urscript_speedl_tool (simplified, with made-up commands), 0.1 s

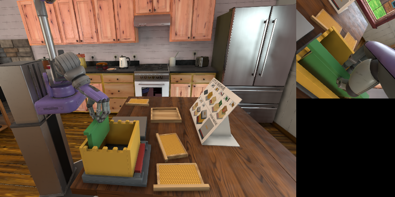R -200 278 510, -10 97 -20, 99 10 -5, 14, tips 15 32 122, 21 61 122, 4 61 123, -12 59 120, -28 59 108. Base. Camera 494, -1 37 93, 100 3 0

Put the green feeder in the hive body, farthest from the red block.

speedl(in_tool([0.029, 0.020, 0.105, 0.12, 0.08, -0.02]), a=5)
rq_move(254)
set_thumb([0.000, 0.000, 0.000])
set_index([0.000, 0.000, 0.000])
set_middle([0.000, 0.000, 0.000])
set_ring([0.000, 0.000, 0.000])
set_little([0.000, 0.000, 0.000])
set_base([0.000, 0.000, 0.00])
